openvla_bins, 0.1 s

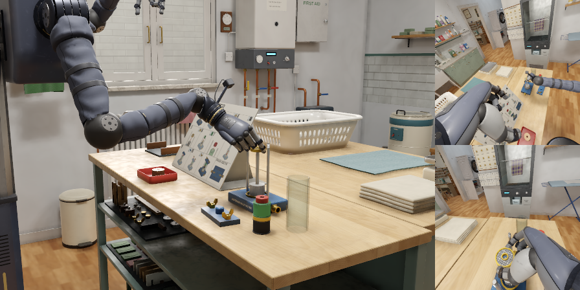R 115 9 1340, 59 67 44, 46 17 -87, 26, tips 16 18 124, 16 72 125, 7 45 62, -10 43 56, -22 42 51. L -231 -458 1581, -8 98 -16, -97 -4 23, 47, tips 15 -4 125, 15 -89 126, 6 -43 74, -10 -40 66, -21 -39 59. Camera 436, 0 -98 -19

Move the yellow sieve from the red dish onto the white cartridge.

128 130 128 128 128 128 28 128 128 128 128 128 128 128 128 128 128 128 128 128 128 128 128 128 128 128 128 128 126 128 128 128 128 128 128 128 128 128 128 128 128 128 128 128
